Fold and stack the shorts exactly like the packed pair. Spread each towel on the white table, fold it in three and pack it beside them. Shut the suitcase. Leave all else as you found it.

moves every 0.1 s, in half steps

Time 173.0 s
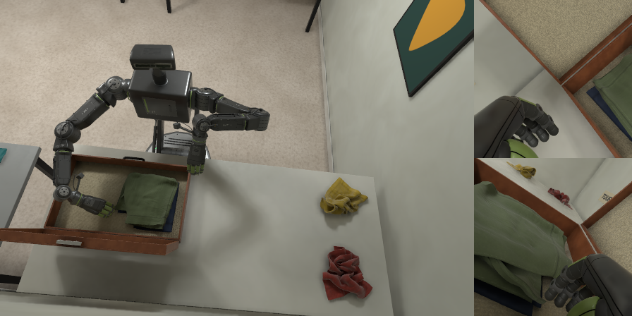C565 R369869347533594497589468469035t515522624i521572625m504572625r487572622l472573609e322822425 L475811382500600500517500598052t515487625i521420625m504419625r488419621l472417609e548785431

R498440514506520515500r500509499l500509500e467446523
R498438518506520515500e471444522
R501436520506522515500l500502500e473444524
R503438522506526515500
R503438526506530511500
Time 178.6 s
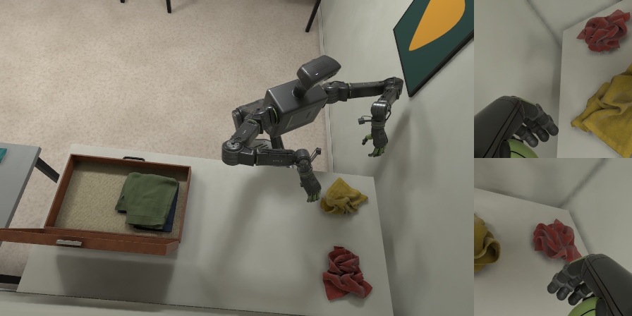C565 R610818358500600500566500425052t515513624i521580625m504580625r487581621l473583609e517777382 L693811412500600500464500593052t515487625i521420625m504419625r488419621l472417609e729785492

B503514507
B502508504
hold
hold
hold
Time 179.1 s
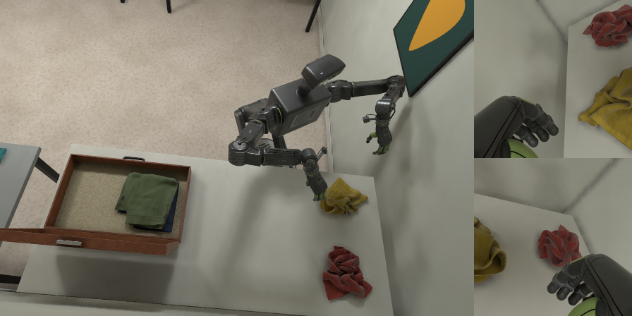C565 R616818359500600500567500426052t515513624i521580625m504580625r487581621l473583609e523777382 L697811415500600500462500593052t515487625i521420625m504419625r488419621l472417609e733785495

hold
hold
R523504519500496500500t500503500i500498500m500497500r500498500l500499500 L510510483t500497500i500502500m500502500r500502500l500501500
R542512539500494500500t500505500m500499500r500497500l500497500 L515520462500498500500t500494500i500505500m500505500r500505500l500504500
R553518547500492500500t500512499i500494499m500497499 L520526453m500505500
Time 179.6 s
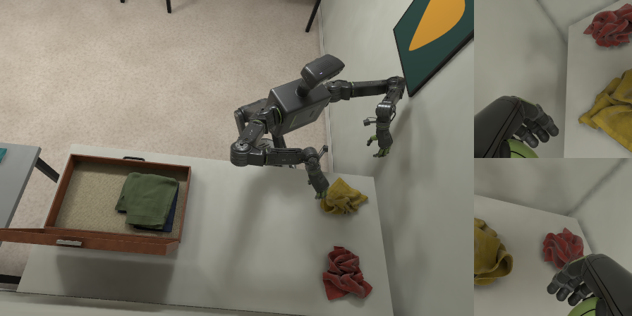C565 R620819362500600500569500428048t515515624i521579625m504578625r487579621l473581609e527776381 L699813410500600500462500592047t515484625i521422625m504421625r488421622l472419610e733785493

R559522547500490500500t500504500i500498500m500498500 L521530449500496500500t500499500i501500500m500501500r500504500l500505500
R561526550500490500500t500498500m500499500e561482486 L521534447t500493499i500503500m500502500l500503500
R563528550500490500500e567482487 L521538447498496500500t500500499i501500500m500501500
R567534551500488498500i500501500e577490486 L521544447t500493499i500504500m500503500
R571538549500488498500 L523546446498496498500t500502500i500501500m500501500
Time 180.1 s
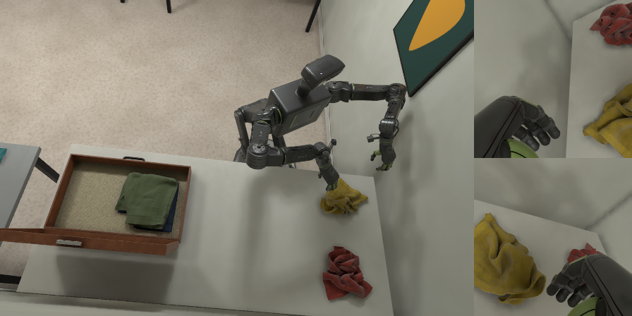C565 R638827375500600500576500435045t515517624i521577625m504577625r487578621l473580609e544772377 L705823395500600500459499591038t515479624i521425625m504425625r488425622l472423609e733789484

R571542547500488500500 L521552447500496498500
R572544543500488500500 L519554447500496500500
R572548539500488498500 L518556451498496500500e496518468
R569550535500488498500 L514556456498496500500e494516469
R567550529500490498500 L513556458498496500500
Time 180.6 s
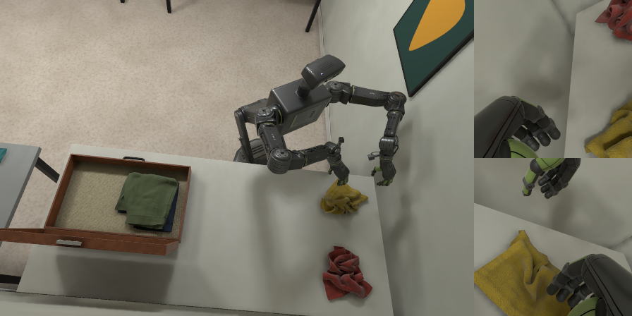C565 R658841386500600500583500444045t515517624i521577625m504577625r487578621l473580609e568775374 L711839381500600501456499590039t515480624i521426625m504426625r488425622l472423609e732794474

R564552524500490500500e575526502 L511558462
R561554522500490500500 L510558466500498498500
R557556519500492498500 L508558469500498498500
R552556515500492498500 L506560473498498500500
R548552512500492498500 L503556477498498500500
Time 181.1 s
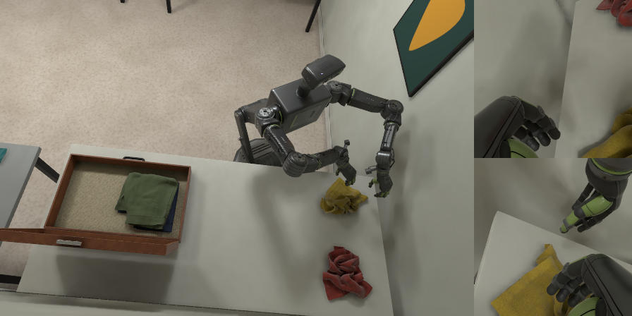C565 R675856392499600500587501451045t515517624i521577625m504577625r487578621l473580609e586785375 L714856372500600500454499589039t515480624i521426625m504426625r488425622l472423609e730801466

R544550510500494498500 L502552482
R535544507500496498500e540530511 L500544486
R521524503 L501526492500498498500
R504506501
hold
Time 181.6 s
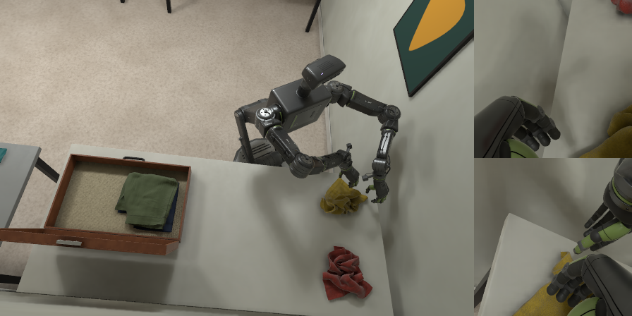C565 R684866393500600500589500454045t515517624i521577625m504577625r487578621l473580609e595791377 L715866368500600500453500588039t515480624i521426625m504426625r488425622l472423609e729806462

hold
L498496502
hold
hold
R498496500500498500500
hold
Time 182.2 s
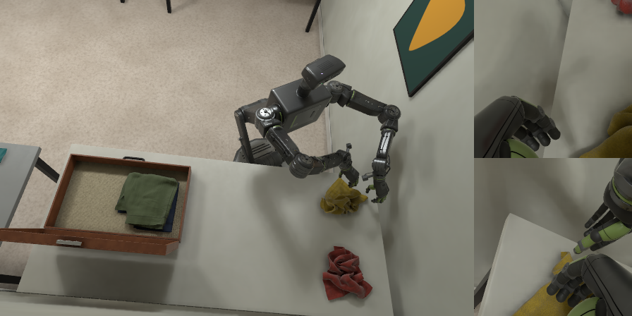C565 R684865393500600500589500455045t515517624i521577625m504577625r487578621l473580609e594791377 L715866369500600500453500588039t515480624i521426625m504426625r488425622l472423609e729806462

hold
R496498501
hold
R498520498 L497520496e497506492
R498562498e504514499 L494562489e492524483
R498568498e512546498 L494568489
R498534498 L497536494
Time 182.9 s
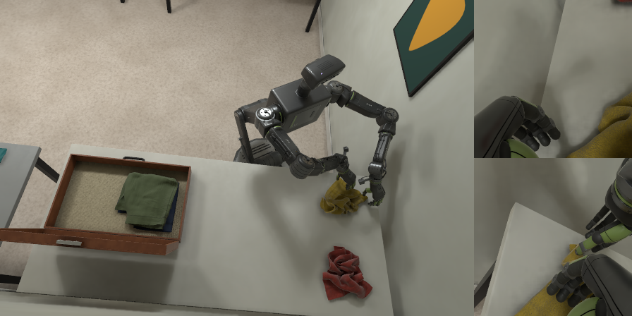C565 R684875393500600500589500455045t515517624i521577625m504577625r487578621l473580609e596797377 L715876367500600500453500588039t515480624i521426625m504426625r488425622l472423609e727810460

R496506501
L496494503498500500500
hold
hold
hold
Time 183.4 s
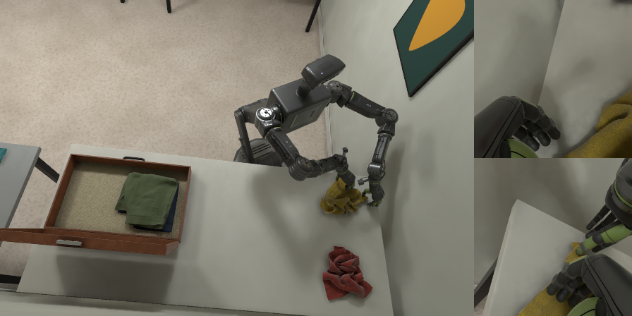C565 R683876393500600500589500455045t515517624i521577625m504577625r487578621l473580609e596798376 L715877367500600500453500588039t515480624i521426625m504426625r488425622l472423609e727810460

hold
L496498499
hold
L496496501
hold
hold
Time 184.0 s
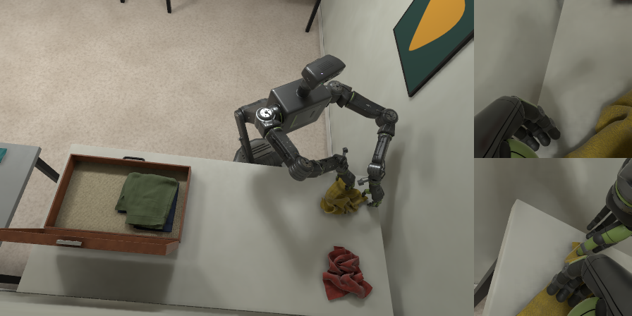C565 R683876393500600500589500455045t515517624i521577625m504577625r487578621l473580609e596798376 L714877366500600500453500588039t515480624i521426625m504426625r488425622l472423609e727810460

hold
R498500500 L498500500
R498504500 L498502500
R496504501 L498504500
R496504501 L498504502
R498504500 L496504503
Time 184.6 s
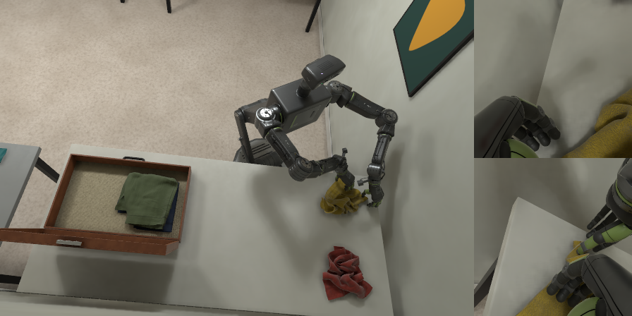C565 R683878392500600500589500455045t515517624i521577625m504577625r487578621l473580609e596799376 L715878366500600500453500588039t515480624i521426625m504426625r488425622l472423609e727811459

R498504500 L496504503
R498502502 L496502501
R498502500 L498502500
R498504500 L498502500
R498504500 L498504500
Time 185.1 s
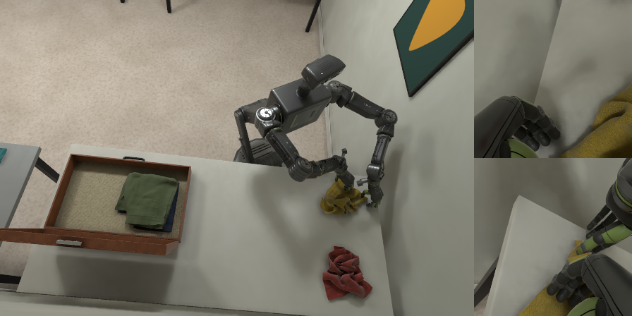C565 R683879392500600500589500455045t515517624i521577625m504577625r487578621l473580609e596800376 L715879366500600500453500588039t515480624i521426625m504426625r488425622l472423609e727812459

R496504503 L498504500
R496504503 L498504502
hold
Rt500499501m500501501 Lt500501501
L498502500
hold
Rt500505500i500495500m500496500r500495500l500496500 Lt500496500i500504500m500505500r500505500l500504500
Rm500495500 Lt500495500
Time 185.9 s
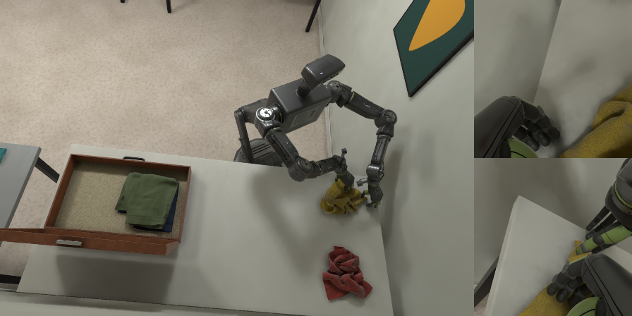C565 R683879392500600500589499455044t515517625i521576625m504576625r487577621l473579609e596801376 L714880366500600500453500588037t515479625i521427625m504427625r488426622l472424609e727812459

Rt500506499m500495500r500495500l500496500 Li500504500m500505500r500505500l500504500
Rt500505499i500496500m500495500r500496500l500496500 Lt501495500i500504500m500505500r500505500l500505500
R496504501t500505500i500496500m500495500r500496500l500496500 Lt501495500i500504500m500505500r500505500l500505500
Ri500496500r500496500l500496500 Lt501495500i500504500m500505500r500505500l500505500
R496506501t500503500i500496500m500496500r500496500l500495500 Lt500495500i500504500m500505500r500505500l500506500
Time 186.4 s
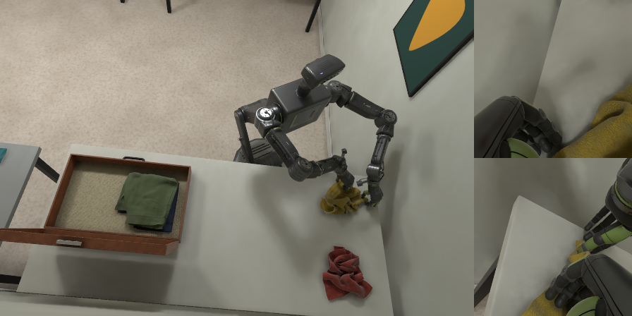C565 R683879392500600500589499455029t515525624i521570625m504568625r487569621l472572609e596801376 L714880366500600500453500588024t515474625i521434625m504435625r488435622l472432610e727812459

Rt500504500i500496500m500496500r500496500l500495500 Lt500494500i500505500m500505500r500505500l500506500
R496504503t500505500i500496500m500496500r500496500l500495500 Lt500494500i500505500m500505500r500505500l500506500
Ri500496500m500496500r500496500l500494500 Lt500494500i500505500m500505500r500505500l500506500
Rt500505500i500496500m500496501r500496500l500494500 Lt501494500i500505500m500505500r500505500l501506500
Rt500505500i500496500m500496501r500496500l500494500 Lt501493500i500505500m500505500r500505500l501506500
